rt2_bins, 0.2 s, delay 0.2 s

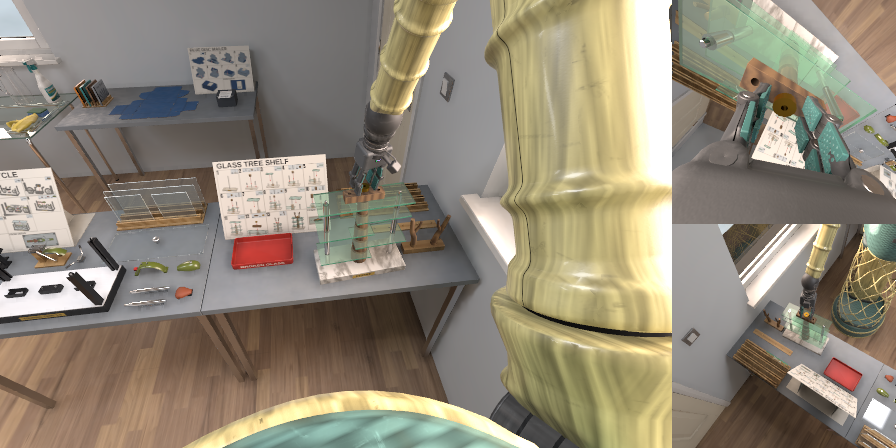R 747 -377 357, 23 2 -97, -8 100 0, 44. Base. Head -23 45. Camera 126 -30 893, 65 -27 -70, -38 -92 0

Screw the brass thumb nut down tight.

0 127 128 127 127 141 128 155 128 128 128 128 128
